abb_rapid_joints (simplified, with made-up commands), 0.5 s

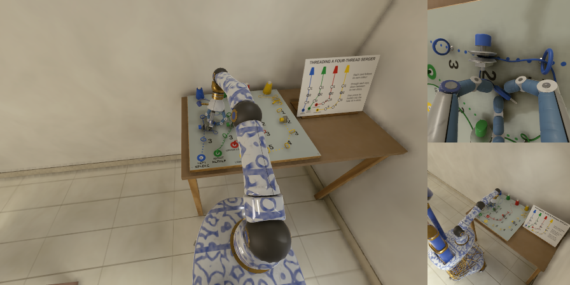R joints 3 63 17 41 -2 96 34, 613 76 783, -33 17 -93, 83 -42 -37, 22, tips 0 -20 132, 17 9 131, -16 9 131. Torso joints 368. Base. Head -6 51. Camera 15 142 1386, 62 -7 -78, -11 -99 0
MoveAbsJ [2.7,62.8,16.5,40.9,-2.4,95.7,34.3], v10, fine, tool0;
g_MoveTo 22.3;
Set_thumb [0.0,-19.8,132.1];
Set_index [16.9,8.9,131.2];
Set_middle [-16.4,8.9,131.0];
Set_torso [367.8];
Set_base [0.0,0.0,0.0];
Set_head [-6.5,51.4];

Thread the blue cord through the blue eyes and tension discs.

MoveAbsJ [2.8,62.0,16.5,41.8,-2.4,95.1,34.3], v10, fine, tool0;
g_MoveTo 26.7;
Set_thumb [0.0,-20.1,132.0];
Set_index [18.6,10.2,132.1];
Set_middle [-19.1,11.1,133.0];
Set_base [-0.2,-0.1,0.0];
Set_head [-6.4,51.4];
